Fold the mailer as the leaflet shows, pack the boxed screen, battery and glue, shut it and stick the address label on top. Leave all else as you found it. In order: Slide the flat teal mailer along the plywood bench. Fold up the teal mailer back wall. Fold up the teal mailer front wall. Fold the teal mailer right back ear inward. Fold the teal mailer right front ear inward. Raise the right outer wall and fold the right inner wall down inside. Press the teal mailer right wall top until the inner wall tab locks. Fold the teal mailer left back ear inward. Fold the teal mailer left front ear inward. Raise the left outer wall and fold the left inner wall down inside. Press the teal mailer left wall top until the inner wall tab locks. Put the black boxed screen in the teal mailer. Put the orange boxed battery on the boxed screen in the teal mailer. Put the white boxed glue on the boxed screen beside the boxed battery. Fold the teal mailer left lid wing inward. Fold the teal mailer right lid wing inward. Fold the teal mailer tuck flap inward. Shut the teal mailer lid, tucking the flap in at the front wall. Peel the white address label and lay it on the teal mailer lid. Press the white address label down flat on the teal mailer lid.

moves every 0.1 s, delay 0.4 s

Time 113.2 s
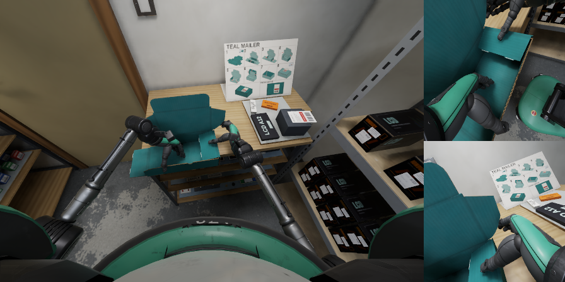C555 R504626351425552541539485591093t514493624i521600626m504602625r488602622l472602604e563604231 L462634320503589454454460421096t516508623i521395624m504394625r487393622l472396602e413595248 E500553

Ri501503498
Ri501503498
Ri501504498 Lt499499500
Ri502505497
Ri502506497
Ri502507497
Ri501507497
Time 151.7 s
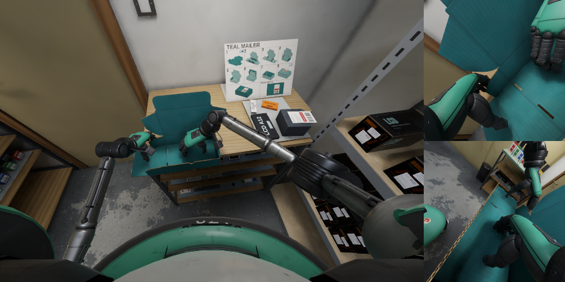C555 R481644334501600501402501482066t515507625i521590625m504588625r488591622l473593608e562582285 L434636335500600509497509400083t515502624i521404625m504404625r487404622l473406607e426601224 E500553

L534507508498498500500e500502518
L525505511i501500501e499501518
L515503511e501500514
L507502508
hold
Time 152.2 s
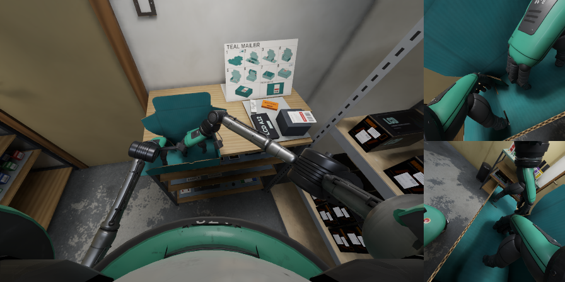C555 R481644335501600501402501482066t515507625i521590625m504588625r488591622l473593608e562582285 L452638331500600501519501402083t515502624i520405625m504404625r487404622l473406607e432603225 E500553

Li500500499m501498500
L500500502
L497500501m501497500
L493500499
L482499494
L471498490
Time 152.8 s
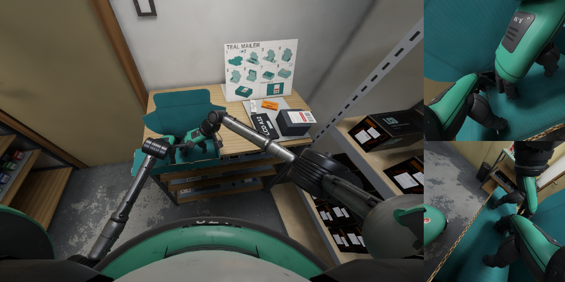C555 R481644335501600501402501482066t515507625i521590625m504588625r488591622l473593608e562582285 L458639334500600500519500402082t515502624i521404626m503405625r487404622l473406607e432603231 E500553

L462496490
L457495492m500501500
L453495493
L451496491500499500500
L466497476500495500500
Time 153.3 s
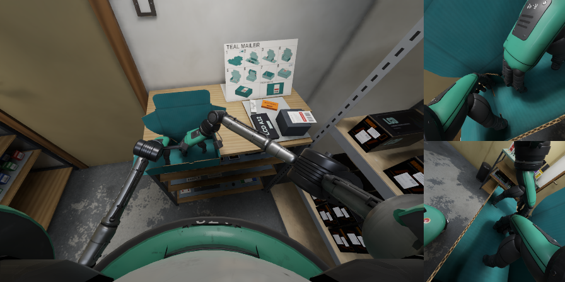C555 R481644335501600501402501482066t515507625i521590625m504588625r488591622l473593608e562582285 L451638331500600500518500402084t515502624i521404625m504403625r487404622l473406607e428602227 E500553

L488497459500490500500
L509499466500489500500
L522500488499491501500
L522502512499494501500
L514503526
